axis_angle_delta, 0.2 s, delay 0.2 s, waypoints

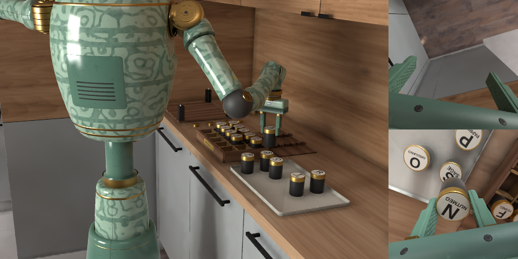R 186 -510 148, -1 -1 -100, 37 93 -2, 47. L 425 369 364, 0 0 -100, 0 100 0, 110. Base. Camera -1504 -577 674, 93 19 -30, 21 -98 1

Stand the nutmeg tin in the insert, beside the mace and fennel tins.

right position: 8.5 10.0 -0.4; rotation: 0.01 -0.07 1.00 6.7; gripper: 4.0
left position: 0.0 0.0 0.0; rotation: -0.99 0.15 -0.05 0.1
base: 0.0 0.0 0.0
